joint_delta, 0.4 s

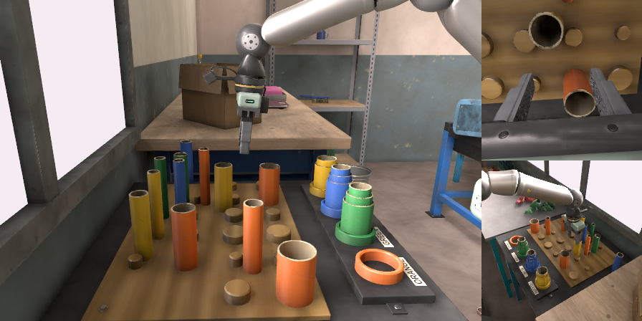R joints 5 43 -6 70 5 62 -12, 683 -95 154, 9 0 -100, 0 -100 0, 60. Torso joints 469. Base. Camera 723 696 363, -4 -95 -30, -100 4 0

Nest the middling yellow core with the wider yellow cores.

R490602501318497599526500 B500500500
